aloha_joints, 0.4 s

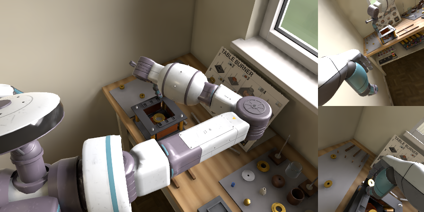R joints 103 76 -81 124 51 -102 109, 611 -454 133, 1 1 -100, 44 -90 0, 25, tips 21 35 153, 34 80 154, 9 80 154. L joints 121 75 -83 137 98 -60 4, 501 178 255, 1 0 -100, -50 86 -1, 58, tips 21 -19 153, 30 -97 154, 6 -97 155. Torso joints 451. Base. Camera -311 -256 1100, 65 -12 -75, -19 -98 0
[2.121, 1.301, -1.443, 2.390, 1.702, -1.049, 0.067, 0.49, 0.021, -0.019, 0.153, 0.030, -0.097, 0.154, 0.006, -0.097, 0.155, 1.799, 1.321, -1.405, 2.169, 0.887, -1.784, 1.902, 0.21, 0.021, 0.035, 0.153, 0.034, 0.080, 0.154, 0.009, 0.080, 0.154, 0.451, 0.000, 0.000, 0.000]

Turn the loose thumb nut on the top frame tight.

[2.120, 1.301, -1.443, 2.388, 1.702, -1.048, 0.065, 0.49, 0.022, -0.019, 0.153, 0.030, -0.098, 0.155, 0.006, -0.097, 0.154, 1.757, 1.505, -1.376, 2.204, 0.919, -1.247, 1.207, 0.21, 0.020, 0.035, 0.152, 0.034, 0.080, 0.154, 0.009, 0.080, 0.154, 0.451, 0.000, 0.000, 0.000]
